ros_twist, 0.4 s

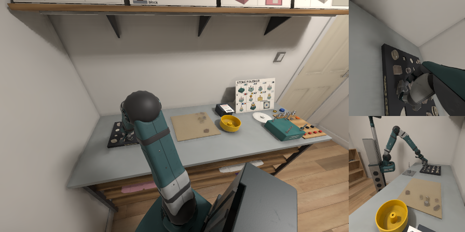R 583 -123 804, 0 -19 -98, 100 1 0, 10, tips 15 29 124, 15 64 126, 6 44 63. Base. Head -51 39. Camera -6 106 1443, 49 -60 -63, -78 -63 0

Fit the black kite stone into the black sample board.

twist: {linear: {x: -0.001, y: -0.002, z: -0.017}, angular: {x: 0.00, y: 0.00, z: 0.00}}
gripper: {position: 0.000}
thumb: {thumb_x: 0.000, thumb_y: 0.000, thumb_z: 0.000}
index: {index_x: 0.000, index_y: 0.000, index_z: 0.000}
middle: {middle_x: 0.000, middle_y: 0.000, middle_z: 0.000}
cmd_vel: {linear: {x: 0.000, y: 0.000}, angular: {z: 0.000}}
head: {pan: 0.00, tilt: 0.00}
